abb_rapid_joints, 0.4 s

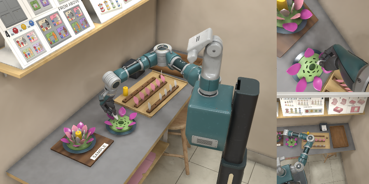R joints 92 42 -98 99 75 -86 65, 529 -148 71, -44 -9 -89, 89 -19 -42, 0, tips 15 41 124, 23 54 125, 4 51 125, -10 43 55, -22 42 51. Torso joints 648. Base. Camera -10 1113 1125, 25 -79 -56, -95 -30 0
MoveAbsJ [91.7,42.0,-98.2,99.0,75.1,-86.3,64.9], vmax, fine, tool0;
g_MoveTo 0.0;
Set_thumb [14.6,40.9,124.1];
Set_index [22.6,53.7,125.0];
Set_middle [4.0,51.1,125.4];
Set_ring [-9.9,43.3,55.5];
Set_little [-21.7,41.5,50.7];
Set_torso [648.4];
Set_base [0.0,0.0,0.0];

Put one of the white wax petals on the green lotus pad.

MoveAbsJ [91.4,42.2,-98.3,99.3,74.6,-85.9,65.3], vmax, fine, tool0;
Set_thumb [14.6,61.9,115.1];
Set_index [20.8,43.5,120.8];
Set_middle [4.9,40.3,119.7];
Set_ring [-10.0,43.6,55.3];
Set_little [-21.3,41.5,50.7];
Set_base [-0.1,-0.1,0.0];
